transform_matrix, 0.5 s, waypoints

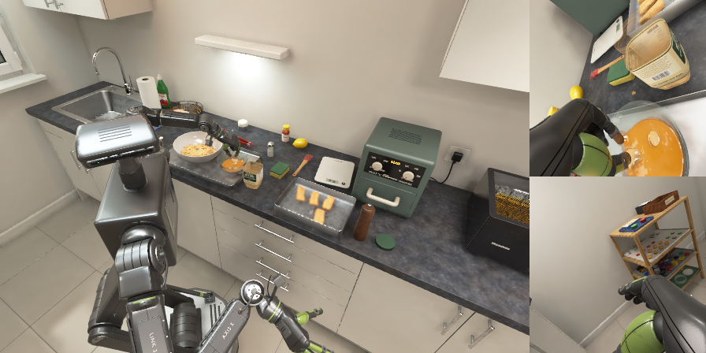R 487 -419 110, 90 -4 -43, -4 -100 0, 96, tips 15 -12 123, 21 106 124, 4 106 126, -13 107 121, -27 101 104. L 348 479 92, 5 20 -98, -99 17 -1, 4, tips 15 -33 125, 16 -61 126, 7 -43 74, -10 -40 66, -21 -39 59. Base. Camera 255 -701 911, 16 76 -63, 98 -21 1
right matrix: 0.428 -0.044 0.903 0.487 -0.020 -0.999 -0.039 -0.419 0.903 -0.001 -0.429 0.110; gripper: 0.096; thumb: 0.015 -0.012 0.123; index: 0.021 0.106 0.124; middle: 0.004 0.106 0.126; ring: -0.013 0.107 0.121; little: -0.027 0.101 0.104
left matrix: -0.165 -0.985 0.048 0.348 -0.965 0.172 0.199 0.479 -0.204 -0.014 -0.979 0.092; gripper: 0.004; thumb: 0.015 -0.033 0.125; index: 0.016 -0.061 0.126; middle: 0.007 -0.043 0.074; ring: -0.010 -0.040 0.066; little: -0.021 -0.039 0.059
base: 0.000 0.000 0.000

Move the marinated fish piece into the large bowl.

right matrix: 0.428 -0.044 0.902 0.487 -0.020 -0.999 -0.039 -0.420 0.903 -0.001 -0.429 0.110; thumb: 0.015 -0.013 0.123; middle: 0.004 0.106 0.125; ring: -0.013 0.106 0.122; little: -0.028 0.104 0.102
left matrix: -0.190 -0.980 0.053 0.348 -0.960 0.197 0.197 0.484 -0.204 -0.014 -0.979 0.111; gripper: 0.003; index: 0.016 -0.060 0.125; little: -0.022 -0.039 0.059
